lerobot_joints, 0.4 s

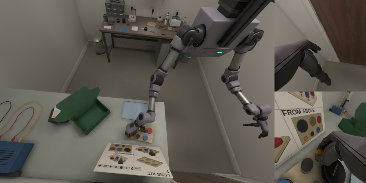R joints 14 24 55 -14 -49 94, 505 -585 37, 30 4 -95, 13 -99 0, 17, tips 15 30 124, 22 63 125, 5 62 126, -12 42 56, -28 41 51. L joints 12 16 80 -3 -52 36, 573 430 109, 16 -4 -99, -85 -51 -11, 96, tips 15 12 123, 26 -105 124, 5 -106 125, -16 -106 122, -40 -102 103. Torso joints 739. Base. Camera 620 -614 938, -50 11 -86, 10 99 7
{"right_j1.pos": 14.1, "right_j2.pos": 23.6, "right_j3.pos": 55.2, "right_j4.pos": -14.4, "right_j5.pos": -49.2, "right_j6.pos": 94.4, "right_grip.pos": 18, "right_thumb_x.pos": 14.7, "right_thumb_y.pos": 30.5, "right_thumb_z.pos": 124.0, "right_index_x.pos": 21.8, "right_index_y.pos": 62.6, "right_index_z.pos": 125.0, "right_middle_x.pos": 5.0, "right_middle_y.pos": 62.4, "right_middle_z.pos": 125.8, "right_ring_x.pos": -11.7, "right_ring_y.pos": 42.5, "right_ring_z.pos": 55.9, "right_little_x.pos": -27.8, "right_little_y.pos": 40.6, "right_little_z.pos": 50.9, "left_j1.pos": 12.4, "left_j2.pos": 15.6, "left_j3.pos": 79.8, "left_j4.pos": -2.6, "left_j5.pos": -51.8, "left_j6.pos": 35.8, "left_grip.pos": 100, "left_thumb_x.pos": 15.0, "left_thumb_y.pos": 12.0, "left_thumb_z.pos": 123.1, "left_index_x.pos": 25.9, "left_index_y.pos": -105.4, "left_index_z.pos": 124.4, "left_middle_x.pos": 5.0, "left_middle_y.pos": -106.2, "left_middle_z.pos": 125.3, "left_ring_x.pos": -16.1, "left_ring_y.pos": -106.4, "left_ring_z.pos": 121.7, "left_little_x.pos": -39.7, "left_little_y.pos": -102.0, "left_little_z.pos": 103.2, "t1.pos": 739.0, "forward.pos": 0.0, "left.pos": 0.0, "turn_left.pos": 0.0}

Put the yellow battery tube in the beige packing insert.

{"right_j1.pos": 14.0, "right_j2.pos": 23.7, "right_j3.pos": 55.5, "right_j4.pos": -14.3, "right_j5.pos": -49.4, "right_j6.pos": 94.3, "right_grip.pos": 21, "right_thumb_x.pos": 14.5, "right_thumb_y.pos": 28.6, "right_thumb_z.pos": 124.3, "right_index_x.pos": 21.9, "right_index_y.pos": 64.4, "right_index_z.pos": 125.1, "right_middle_x.pos": 5.0, "right_middle_y.pos": 64.3, "right_middle_z.pos": 125.9, "right_ring_x.pos": -11.6, "right_ring_y.pos": 42.5, "right_ring_z.pos": 55.8, "right_little_x.pos": -27.7, "right_little_y.pos": 40.7, "right_little_z.pos": 50.9, "left_j1.pos": 12.4, "left_j2.pos": 15.6, "left_j3.pos": 79.8, "left_j4.pos": -2.6, "left_j5.pos": -51.8, "left_j6.pos": 35.8, "left_grip.pos": 100, "left_thumb_x.pos": 15.0, "left_thumb_y.pos": 11.9, "left_thumb_z.pos": 123.1, "left_index_x.pos": 25.9, "left_index_y.pos": -105.4, "left_index_z.pos": 124.4, "left_middle_x.pos": 5.0, "left_middle_y.pos": -106.2, "left_middle_z.pos": 125.3, "left_ring_x.pos": -16.1, "left_ring_y.pos": -106.4, "left_ring_z.pos": 121.7, "left_little_x.pos": -39.7, "left_little_y.pos": -102.0, "left_little_z.pos": 103.2, "t1.pos": 739.0, "forward.pos": -0.1, "left.pos": -0.1, "turn_left.pos": 0.0}
